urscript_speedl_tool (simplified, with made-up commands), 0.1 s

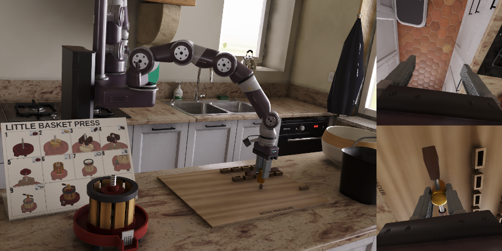R 347 545 1423, 0 100 0, -49 0 87, 30. L -346 269 2089, 0 100 0, -50 0 87, 94. Base. Camera 623, 2 26 97, 100 -10 0

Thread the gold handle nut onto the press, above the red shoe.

right: speedl(in_tool([0.217, -0.041, -0.084, 0.05, 0.06, -0.23]), a=5)
right: rq_move(255)
left: speedl(in_tool([0.004, 0.004, 0.001, 0.00, 0.00, 0.00]), a=5)
left: rq_move(0)
set_base([0.000, 0.000, 0.00])
